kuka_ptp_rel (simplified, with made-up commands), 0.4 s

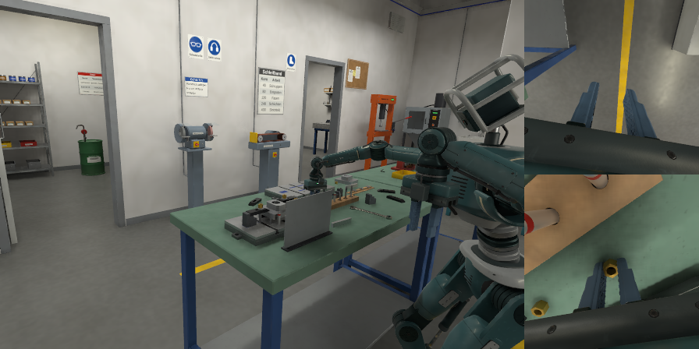R joints 93 45 -115 52 -73 74 -118, 569 -435 12, -1 1 -100, 85 52 0, 16. L joints 114 83 -87 122 -73 111 -97, 322 358 225, 0 1 -100, -64 77 0, 33. Torso joints 401. Base. Camera 587 1086 502, 16 -96 -23, -98 -18 3

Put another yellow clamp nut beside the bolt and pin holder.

R: PTP_REL {A1 -0.13, A2 -0.25, A3 0.05, A4 -0.35, A5 0.08, A6 0.02, A7 -0.09}
R: GRIP(33.0)
L: PTP_REL {A1 -0.03, A2 -0.07, A3 -0.04, A4 -0.05, A5 -0.04, A6 -0.04, A7 0.00}
